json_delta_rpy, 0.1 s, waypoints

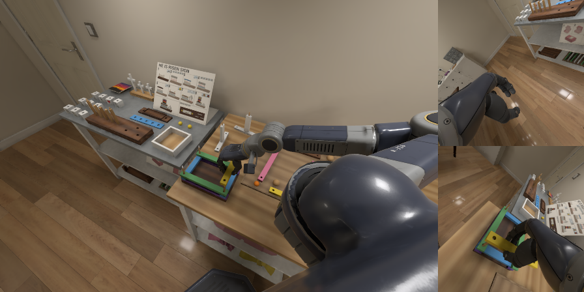R 376 -282 138, 0 0 -100, 87 49 0, 19, tips 15 29 124, 24 62 125, 7 63 125, -10 43 56, -22 42 51. L 386 410 251, 0 0 -100, -99 -17 0, 32, tips 15 -23 124, 23 -70 125, 7 -70 125, -10 -40 66, -22 -39 59. Base. Head -34 46. Camera 98 -45 650, 57 -39 -72, -56 -83 0

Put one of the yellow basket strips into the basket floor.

{"right": {"position": {"x": -2.2, "y": -0.7, "z": -7.7}, "rotation": {"roll": 1.0, "pitch": 0.3, "yaw": -1.0}, "grip": 0.04, "thumb": {"thumb_x": 1.9, "thumb_y": 20.2, "thumb_z": -6.8}, "index": {"index_x": -1.9, "index_y": -10.8, "index_z": -3.4}, "middle": {"middle_x": -1.0, "middle_y": -9.4, "middle_z": -3.8}, "ring": {"ring_x": -0.1, "ring_y": 0.2, "ring_z": -0.4}, "little": {"little_x": 0.8, "little_y": -1.3, "little_z": 1.4}}, "left": {"position": {"x": -0.2, "y": -0.2, "z": -0.2}, "rotation": {"roll": 0.0, "pitch": -0.1, "yaw": 0.0}, "grip": 0.34, "thumb": {"thumb_x": 0.0, "thumb_y": 1.2, "thumb_z": -0.2}, "index": {"index_x": 0.0, "index_y": -0.1, "index_z": 0.0}, "middle": {"middle_x": -0.1, "middle_y": -0.3, "middle_z": 0.1}, "ring": {"ring_x": 0.0, "ring_y": -0.8, "ring_z": -0.7}, "little": {"little_x": 0.7, "little_y": 0.2, "little_z": -0.8}}, "head": {"pan": 0.6, "tilt": -0.2}}
